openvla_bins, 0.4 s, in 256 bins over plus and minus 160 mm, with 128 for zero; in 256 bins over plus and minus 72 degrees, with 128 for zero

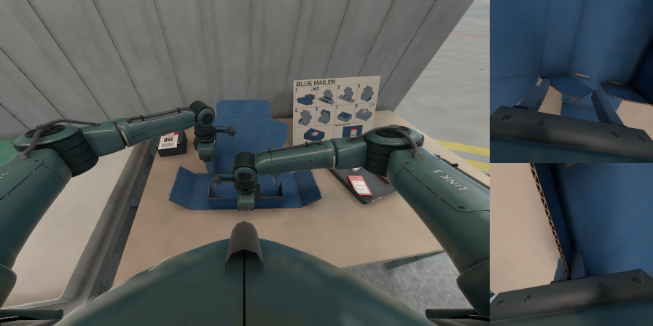R 2 151 570, 0 68 73, -2 -73 68, 3. L -125 -1 627, 0 68 73, 2 73 -68, 76. Base. Head 0 47. Camera 539, 0 -68 -73

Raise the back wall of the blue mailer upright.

128 128 128 128 128 128 0 130 152 100 126 129 130 162 128 128 128 128 128
